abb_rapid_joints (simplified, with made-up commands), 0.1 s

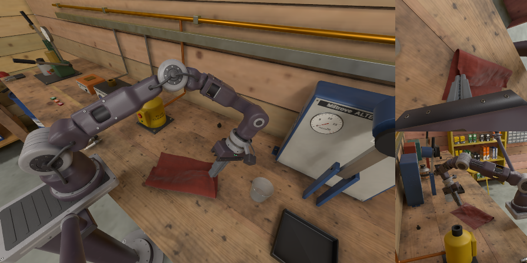R joints 19 67 -34 62 28 84 67, 428 -258 46, -35 22 -91, -81 42 42, 2. Camera 172 -406 531, 55 48 -69, 66 -75 0
MoveAbsJ [18.5,66.8,-34.2,62.2,27.8,84.1,67.3], v10, fine, tool0;
g_MoveTo 1.9;

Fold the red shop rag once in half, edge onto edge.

MoveAbsJ [18.2,67.4,-33.8,60.9,27.6,84.5,67.8], v60, fine, tool0;
g_MoveTo 2.9;
